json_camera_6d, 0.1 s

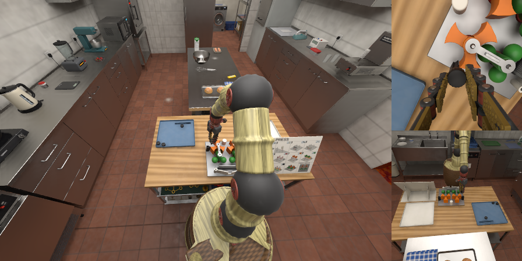R 120 66 970, -1 62 78, 53 67 -52, 30. Base. Camera 1792, 0 -63 -78
{"arm": {"position": [0.120, 0.066, 0.970], "rotation": [0.846, -0.412, 0.338, 0.533, 0.668, -0.519], "gripper": 0.030}, "base": [0.000, 0.000, 0.000]}

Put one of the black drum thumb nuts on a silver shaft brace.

{"arm": {"position": [0.154, 0.077, 0.963], "rotation": [0.775, -0.490, 0.399, 0.632, 0.604, -0.484], "gripper": 0.000}, "base": [0.000, 0.000, 0.000]}
